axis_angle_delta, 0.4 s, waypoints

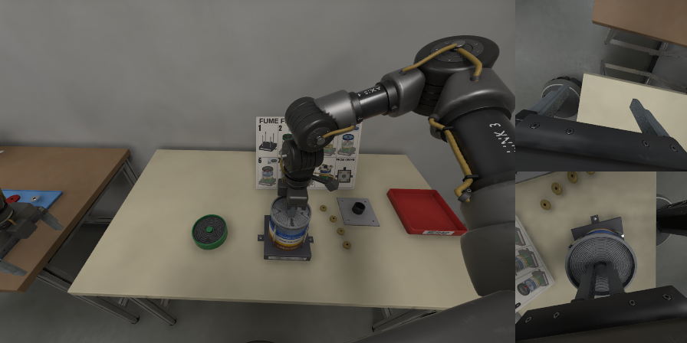R 450 -198 1027, 0 0 -100, -96 27 0, 20. L 501 470 1012, 0 0 -100, 96 -28 0, 110. Base. Camera 131 -20 1521, 70 -17 -69, -24 -97 0

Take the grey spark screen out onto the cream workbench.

right position: 3.7 2.5 3.9; rotation: -0.75 0.63 -0.17 0.1; gripper: 1.0
left position: -0.1 0.0 0.0
base: 0.0 0.0 0.0
